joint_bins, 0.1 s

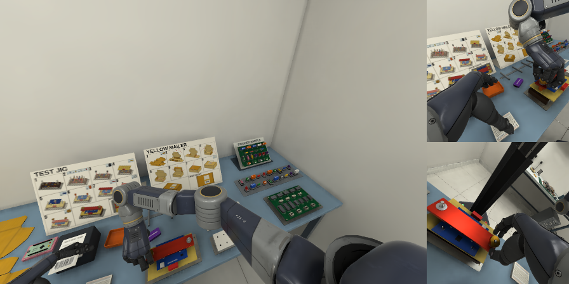R joints -24 72 -76 28 97 -106 -132, 407 112 104, -1 1 -100, -100 -7 1, 32, tips 15 23 124, 24 71 125, 7 70 125, -10 40 66, -22 39 59. L joints 100 38 -77 95 89 -77 -27, 412 304 147, 0 -56 -83, -94 29 -19, 96, tips 15 12 123, 21 -106 124, 4 -106 125, -13 -107 122, -28 -104 102. Torso joints 651. Base. Camera 118 -28 715, 80 -30 -53, -35 -94 0

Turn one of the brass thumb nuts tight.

127 128 128 127 127 127 126 86 128 128 128 128 128 128 128 128 128 128 128 128 128 128 128 128 128 128 128 128 128 128 255 128 128 128 128 128 128 128 128 128 128 128 128 128 128 128 128 128 128 128
